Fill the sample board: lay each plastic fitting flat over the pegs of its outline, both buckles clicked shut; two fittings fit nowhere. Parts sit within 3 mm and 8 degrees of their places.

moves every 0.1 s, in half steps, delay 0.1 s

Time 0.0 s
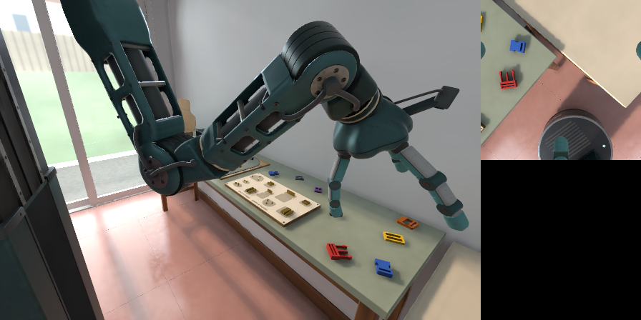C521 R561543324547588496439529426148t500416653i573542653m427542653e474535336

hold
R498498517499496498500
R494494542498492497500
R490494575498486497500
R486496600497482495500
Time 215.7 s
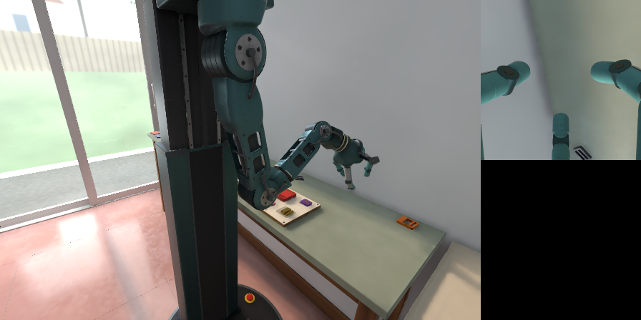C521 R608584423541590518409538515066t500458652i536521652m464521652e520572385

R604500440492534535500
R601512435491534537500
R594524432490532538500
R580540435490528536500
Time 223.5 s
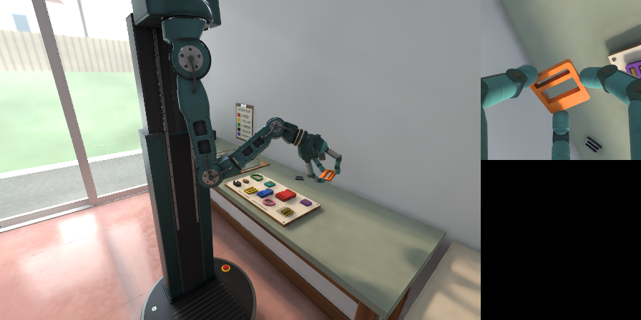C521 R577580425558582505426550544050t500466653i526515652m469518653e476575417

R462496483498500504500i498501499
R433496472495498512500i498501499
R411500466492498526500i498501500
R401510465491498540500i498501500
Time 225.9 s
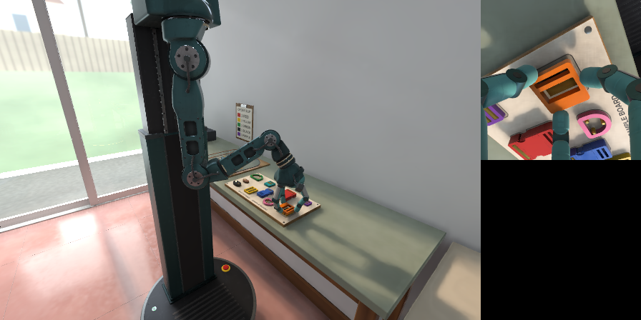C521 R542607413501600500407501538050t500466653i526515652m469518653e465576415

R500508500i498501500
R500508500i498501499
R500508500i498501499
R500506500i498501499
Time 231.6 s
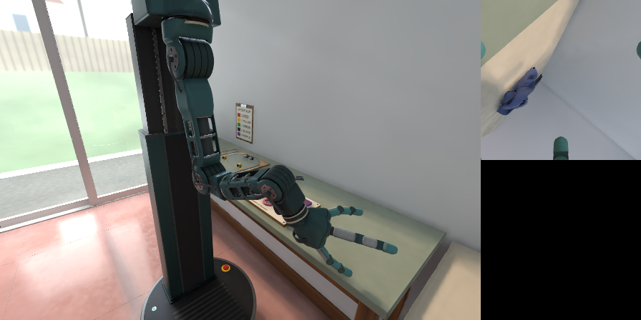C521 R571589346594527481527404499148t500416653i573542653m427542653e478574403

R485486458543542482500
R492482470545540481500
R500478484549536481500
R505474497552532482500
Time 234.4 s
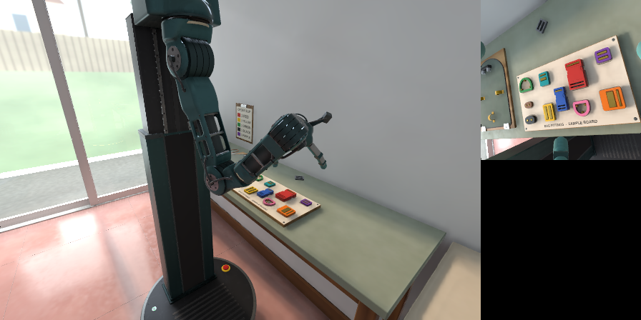C521 R549557415530571564484570430148t500416653i573542653m427542653e489571397

hold
hold
hold
hold
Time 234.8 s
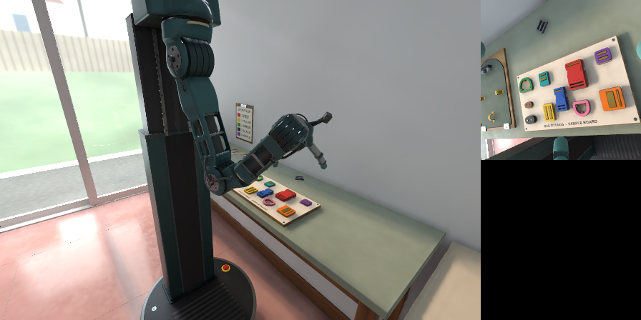C521 R549557415531571564484570431148t500416653i573542653m427542653e489571397

hold
hold
hold
hold
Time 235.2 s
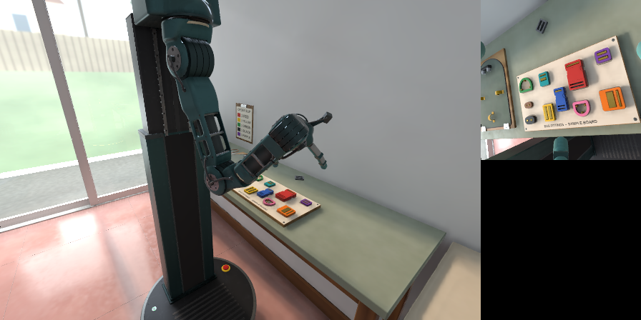C521 R549557415531571564484570431148t500416653i573542653m427542653e489571397

done
